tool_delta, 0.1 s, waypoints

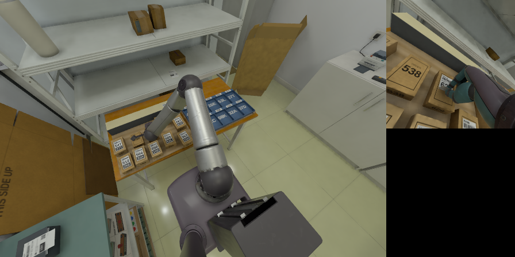R -303 790 495, -8 99 14, -38 -16 91, 0, tips 16 42 124, 16 53 126, 6 44 68, -10 41 61, -21 40 55. Base. Camera 1619, 0 83 56, 100 0 0

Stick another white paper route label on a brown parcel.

R500500500501500500501t501505498i501495498m500500501r500499501l500500501 B500499500
